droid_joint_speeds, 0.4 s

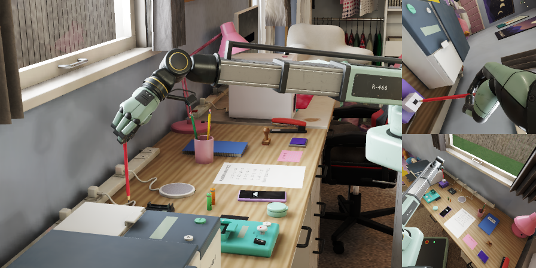R joints 16 98 146 146 29 -52 -78, 871 -160 1015, 46 -31 -83, 70 70 12, 0, tips 18 35 106, 19 53 107, 7 43 70, -10 34 65. Torso joints 568. Camera 1379 1133 1423, -47 -84 -27, -87 49 -2

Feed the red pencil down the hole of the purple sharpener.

[0.00, -0.02, 0.000, 0.000, 0.01, 0.02, -0.01, 1.00, 0.000, 0.000, 0.000, 0.000, 0.000, 0.000, 0.000, 0.000, 0.000, 0.000, 0.000, 0.000, 0.000]
